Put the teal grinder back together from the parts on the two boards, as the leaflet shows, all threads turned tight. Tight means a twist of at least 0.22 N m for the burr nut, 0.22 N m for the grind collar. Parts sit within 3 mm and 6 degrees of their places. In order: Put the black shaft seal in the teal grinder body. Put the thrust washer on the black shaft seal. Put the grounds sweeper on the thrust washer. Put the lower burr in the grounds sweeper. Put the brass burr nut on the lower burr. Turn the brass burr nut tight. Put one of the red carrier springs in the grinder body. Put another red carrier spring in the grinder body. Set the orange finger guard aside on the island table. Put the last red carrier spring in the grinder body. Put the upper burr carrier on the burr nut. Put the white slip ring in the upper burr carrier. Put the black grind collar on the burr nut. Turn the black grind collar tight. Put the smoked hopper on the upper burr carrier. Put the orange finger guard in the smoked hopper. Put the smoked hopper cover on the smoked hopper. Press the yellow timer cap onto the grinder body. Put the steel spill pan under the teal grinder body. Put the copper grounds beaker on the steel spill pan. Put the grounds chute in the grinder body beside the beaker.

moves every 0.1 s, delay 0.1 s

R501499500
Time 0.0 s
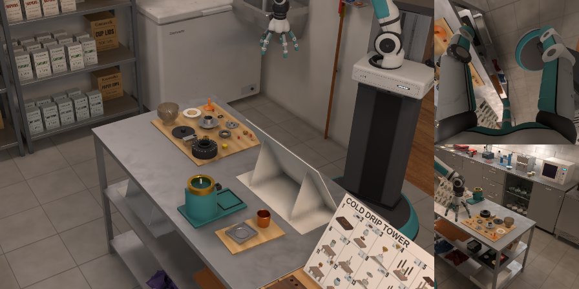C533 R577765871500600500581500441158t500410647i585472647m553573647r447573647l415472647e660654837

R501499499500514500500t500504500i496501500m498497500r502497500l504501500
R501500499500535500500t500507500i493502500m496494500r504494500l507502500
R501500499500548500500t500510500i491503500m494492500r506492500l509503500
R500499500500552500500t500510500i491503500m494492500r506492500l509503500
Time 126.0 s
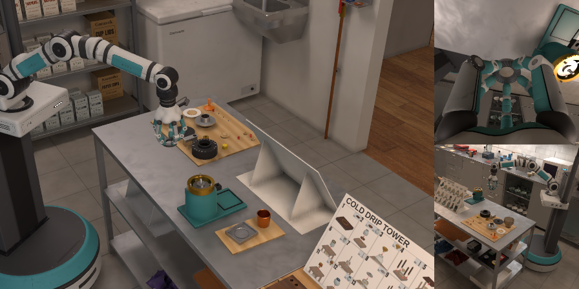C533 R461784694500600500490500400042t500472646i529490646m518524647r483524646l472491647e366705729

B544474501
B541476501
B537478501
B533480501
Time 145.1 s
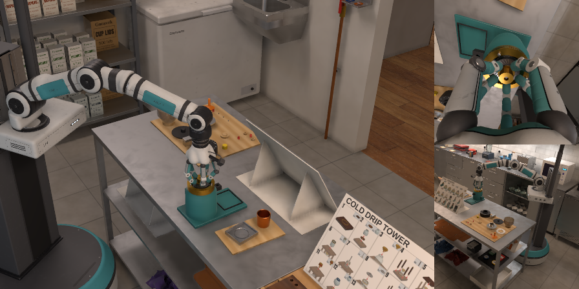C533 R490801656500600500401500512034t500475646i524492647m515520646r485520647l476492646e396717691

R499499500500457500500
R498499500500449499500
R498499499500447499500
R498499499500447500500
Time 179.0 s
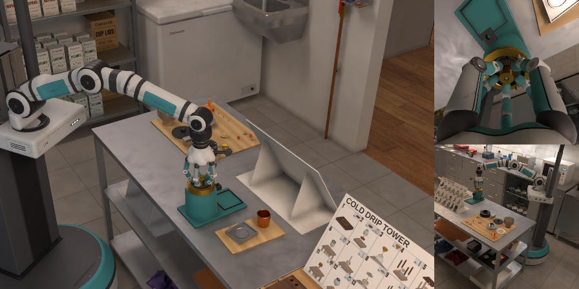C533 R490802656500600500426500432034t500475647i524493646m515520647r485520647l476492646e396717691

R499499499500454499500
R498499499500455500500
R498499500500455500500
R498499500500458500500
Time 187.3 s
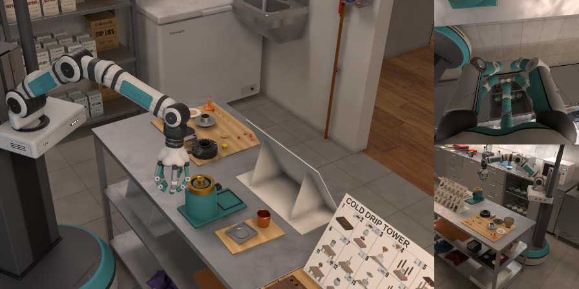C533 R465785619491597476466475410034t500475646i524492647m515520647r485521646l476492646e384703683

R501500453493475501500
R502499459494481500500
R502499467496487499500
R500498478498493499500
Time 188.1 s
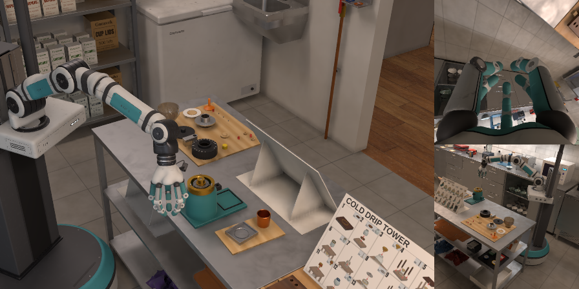C533 R466785592504593463509463408034t500475646i524492647m515520647r485521646l476492646e382709674

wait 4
R499499501
hold
hold
hold
B497502500
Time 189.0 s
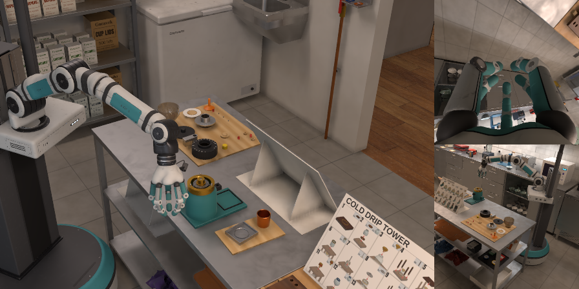C533 R466785592504593463509462408034t500475646i524492647m515520647r485521646l476492646e382709674

B492505500
B485510500
R498497502500500500500 B478514500
B471519499
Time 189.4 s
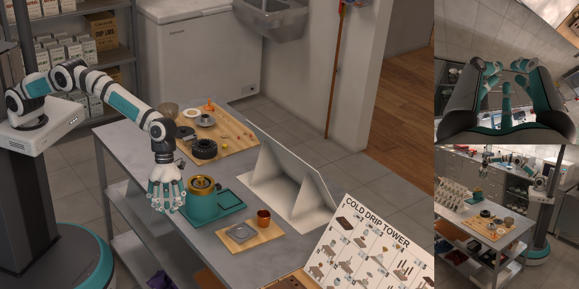C533 R463785596504593463509463408034t500475646i524492647m515520647r485521646l476492646e380708678

B465523499
B460526499
B455529499
B451531499
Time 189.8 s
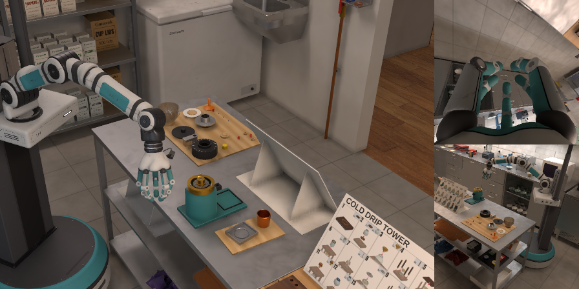C533 R453785612504593463509463408034t500475646i524492647m515520647r485521646l476492646e371708693

B447534499
B444536499
B442537499
B441538499
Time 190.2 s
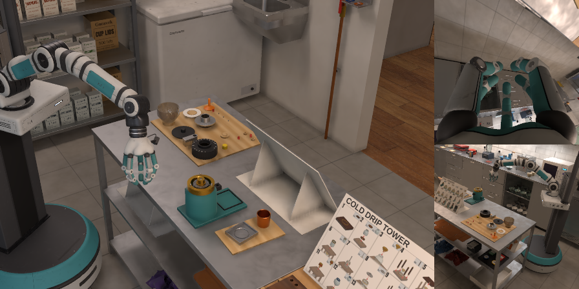C533 R437785635504593463508463408034t500475646i524492647m515520647r485521646l476492646e356709715

B441538499
B442538499
B443537500
B445536499
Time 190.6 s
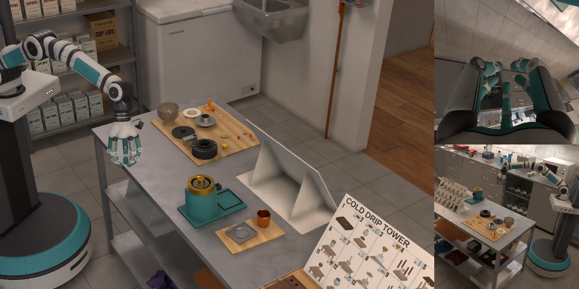C533 R420785661504593463508463408034t500475646i524492647m515520647r485521646l476492646e339709741

B447534499
B451531499
B456528499
B461525499
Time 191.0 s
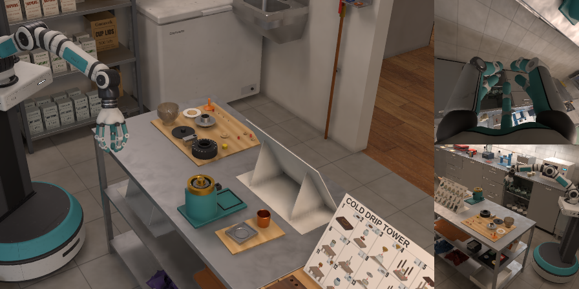C533 R406785683504593463508462408034t500475646i524492647m515520647r485521646l476492646e325709764

B466522500
B472518500
B479514500
B485510500
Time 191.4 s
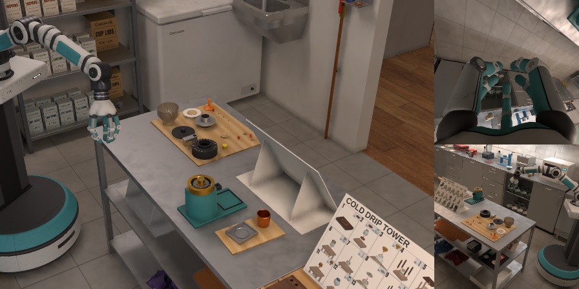C533 R397785697504593463508462408034t500475646i524492647m515520647r485521646l476492646e315709779

B492505500
B499503500
B504505500
B507510500
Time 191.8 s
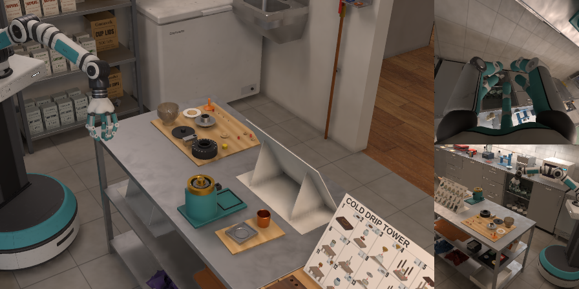C533 R396785700504593463508463408034t500475646i524492647m515520647r485521646l476492646e313709784

B511516500
B514522500
B518527501
B521531501
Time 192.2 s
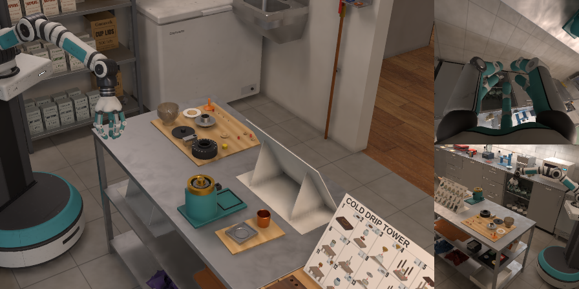C533 R404785705504593463508463408034t500475646i524492647m515520647r485521646l476492646e319709788

B524536501
B526541501
B529545501
B532548501
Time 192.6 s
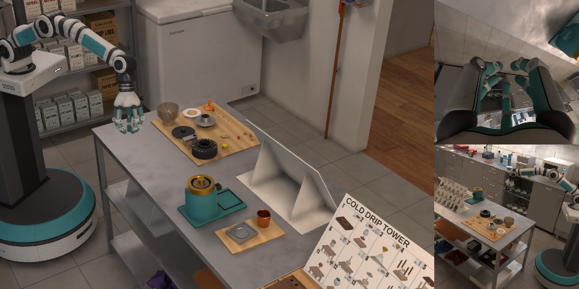C533 R421785716504593463508463408034t500475646i524492647m515520647r485521646l476492646e335709798

B534551501
B536554501
B537556501
B538558502
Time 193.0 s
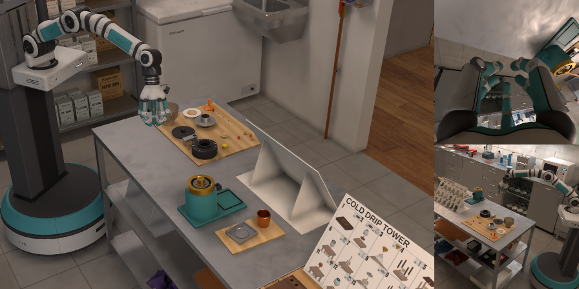C533 R445785730504593463509463408034t500475646i524492647m515520647r485521646l476492646e358709812

B539560502
B540560501
B540560501
B539560502
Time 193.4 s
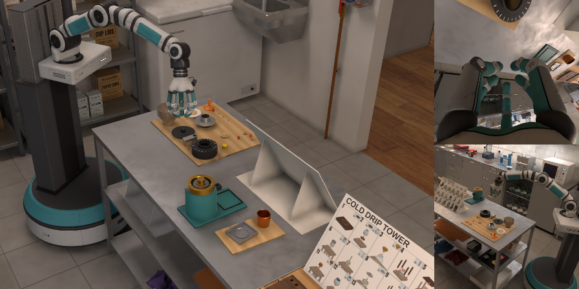C533 R472785748504593463509463408034t500475646i524492647m515520647r485521646l476492646e385709829

B539559502
B538558501
R499499500 B537556501
B535554501
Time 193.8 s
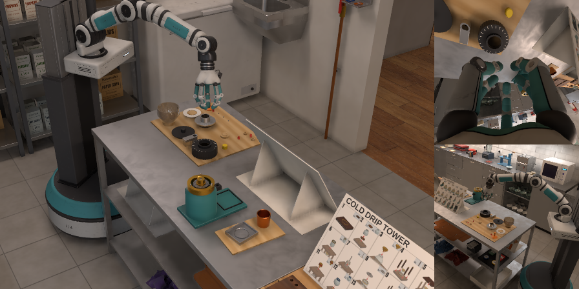C533 R499785765504593463509463408034t500475646i524492647m515520647r485521646l476492646e412709845

B533551502
B531548501
B529544501
B527540501
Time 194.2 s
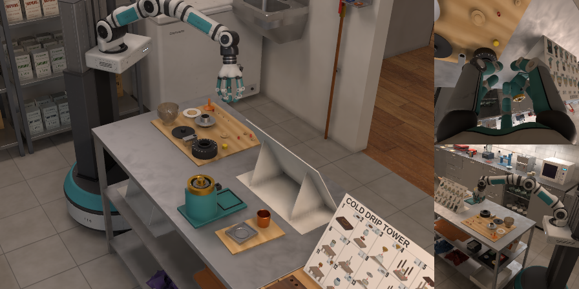C533 R522785780504593463510463408034t500475646i524492647m515520647r485521646l476492646e435709860

B524536501
B521531501
B517526501
B513521500
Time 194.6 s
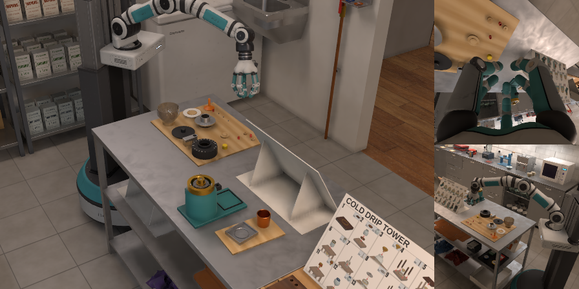C533 R538785790504593463510463408034t500475646i524492647m515520647r485521646l476492646e451709871

B510515500
B507510500
hold
hold
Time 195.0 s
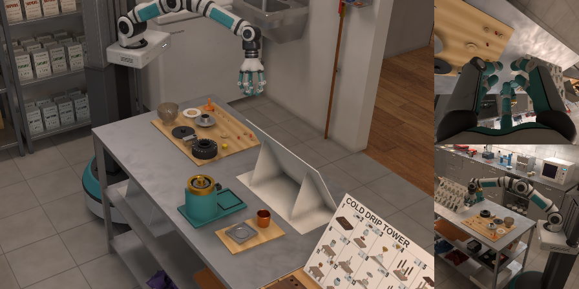C533 R543785794504593463510463408034t500475646i524492647m515520647r485521646l476492646e458709876

hold
hold
hold
R499504500
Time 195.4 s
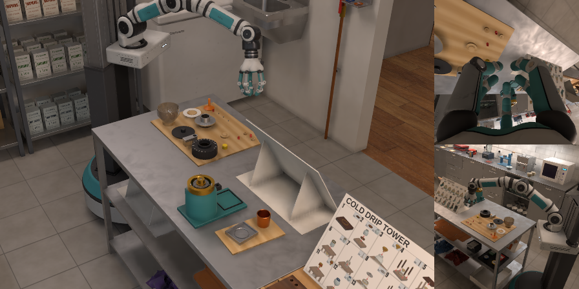C533 R543785794504593463510463408034t500475646i524492647m515520647r485521646l476492646e458709876

R499510499
R499520498
R499530497
R499542496
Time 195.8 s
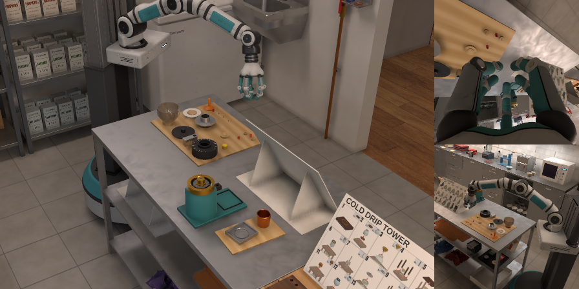C533 R543791793504593463510463408034t500475646i524492647m515520647r485521646l476492646e459710875

R499548495
R499548496
R499543497
R499535498
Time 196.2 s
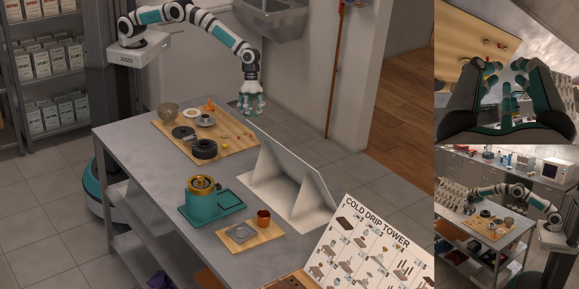C533 R543812791504593463510463408034t500475646i524492647m515520647r485521646l476492646e462719872

R499527499
R499517500
R499509500
R499504500
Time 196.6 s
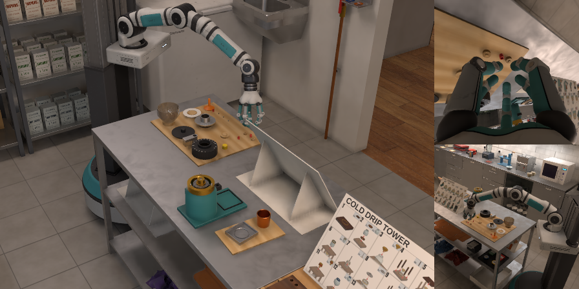C533 R543823790504593463510463408034t500475646i524492647m515520647r485521646l476492646e464726870

hold
hold
hold
R500504501t500503500i496501500m498497500r501498500l503501500
R500510501t500504500i495502500m497496500r502497500l504501500
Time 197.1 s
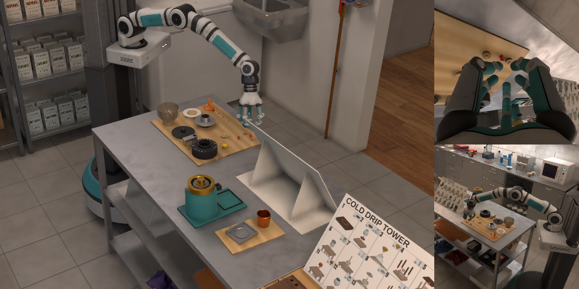C533 R543824790504593463510463408034t500475646i524492647m515520647r485521646l476492646e465726870

R499516501t500505500i495502500m497496500l505502500
R499517500t500505500i495502500m497496500r503497500l505502500
R499515500r503497500
R499512500499500500500m498498500r502497500
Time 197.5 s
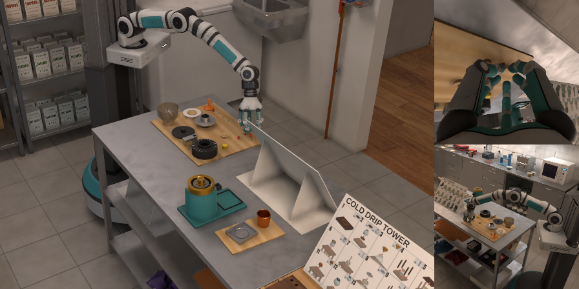C533 R544831790504593463510463408024t500481646i518494647m512516647r488517646l482494647e466730869

R499509500t500502499i495502498m497496498r502497499l504501498
R499505501t500500501i499500500m499500500r501498500l501500500
R499502501t500500501
hold
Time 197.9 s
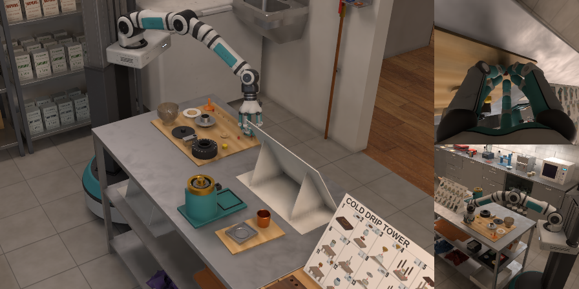C533 R544835791504593462510462408018t500483647i515495646m510513646r490515646l484495646e466733869

R499499500t500502499i498501500m499499500l501500500
Rt500506499i495502500m497496500r502497500l505501500
Rr503496500
Rt500505500i494502500m497495500l505502500
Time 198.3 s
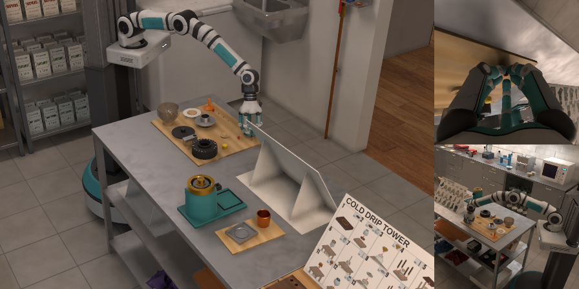C533 R544835790504592462510462408014t500486646i513496647m508512647r490513647l486495647e466733869

Rt500504500i494502500m497495500r503496500l505502500
Rt500505500i493502500m497495500r503496500l505502500
Rt500505500i495501501m499499499r503495500l501500499
Rt500502499i494502497m497495497r502497498l505501497
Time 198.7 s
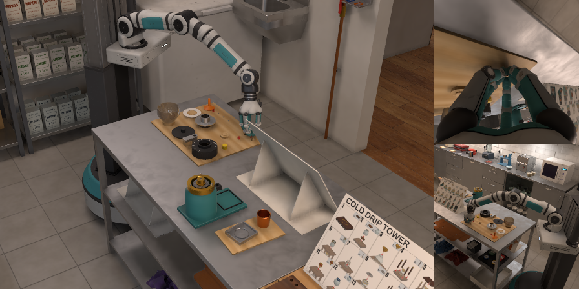C533 R544835790504592462510462408007t500490648i510497649m506509648r493510648l488497648e466733869

Rt500505496i490503492m494491494r505493494l510503494
Rt500508494i485505489m492488492r507489491l515504492
Rt500505496i490503493m495493495r504494495l511503494
R498502500l509502495
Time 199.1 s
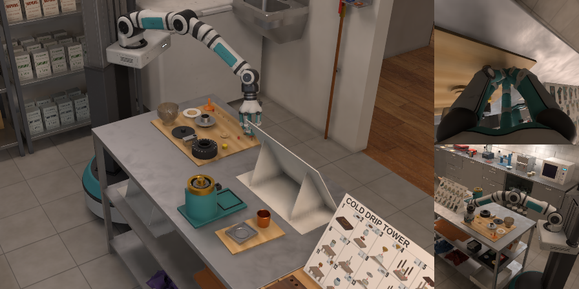C533 R544834790504592462510462408000t500492645i508499647m504506646r494507645l491497647e466733869

R498503500t500504498i489502494m495494495r505495496
Rt500503498i490501494m496495496r505496497
Rl508502495
hold
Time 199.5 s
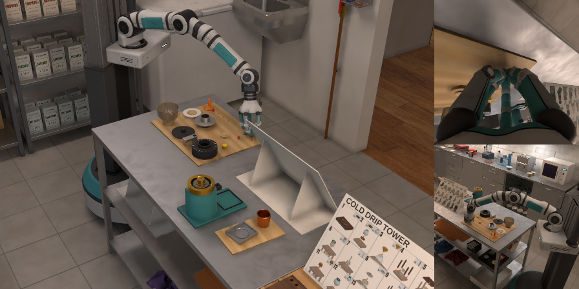C533 R544834790504592462510462408001t500492645i509499647m505506646r493507645l491498646e466733869

Rt500504498
hold
hold
Rt500503499i492501496m496496497r504497498l506501497
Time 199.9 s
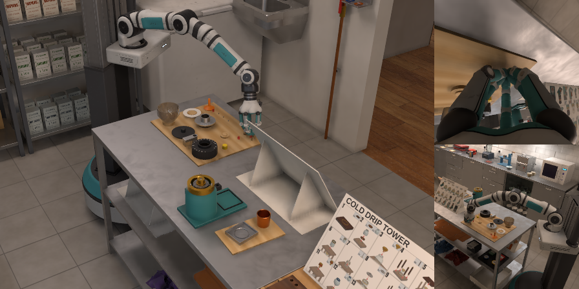C533 R544834790504592462510462408001t500491645i509499647m505506646r493507645l491498646e466733869

Rt500498500i498499498m500501499r501501500l501499499
Rt500493501i505497499m503506501r498506501l494497500
R499503500t500492501i507496500m504508501r496507502l493497501
Rr496508502l493497501
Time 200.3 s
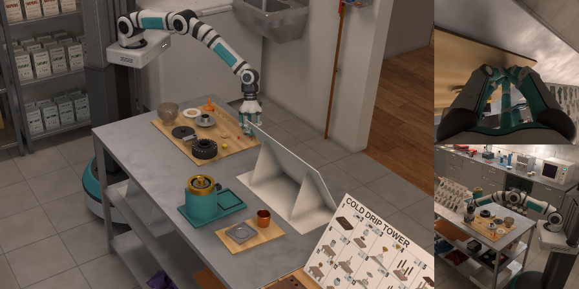C533 R544835790504592462510462408008t500487646i512497647m507509646r493509645l488497646e466733869

Ri504498500r497506501l496499500
Rr498504500
Rt500499500m501501500r500501500
R499495500r500499500
